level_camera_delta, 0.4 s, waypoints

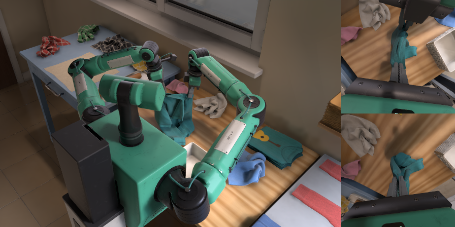R 90 898 1278, -15 99 7, 2 8 -100, 6. L -33 872 1275, 29 96 0, 0 0 -100, 2. Base. Camera 1114, 0 62 78, 100 0 0

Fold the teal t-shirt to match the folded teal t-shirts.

R486482480497527500499 L488482509500527500501 B500500500
